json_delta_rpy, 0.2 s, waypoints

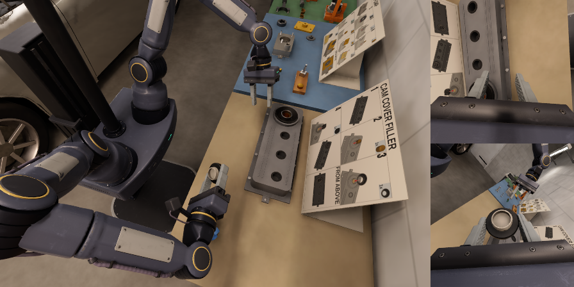R 442 -137 191, -7 98 -17, 59 17 79, 55. L 506 198 161, 25 -40 -88, -92 17 -34, 48. Base. Camera 524 -397 739, -17 53 -83, 95 31 0

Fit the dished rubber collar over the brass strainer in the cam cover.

{"right": {"position": {"x": -1.9, "y": 17.6, "z": 8.7}, "rotation": {"roll": 8.8, "pitch": -11.7, "yaw": 5.2}, "grip": 0.41}, "left": {"position": {"x": -25.9, "y": -44.7, "z": 27.0}, "rotation": {"roll": -10.6, "pitch": 10.0, "yaw": -6.9}, "grip": 0.62}}
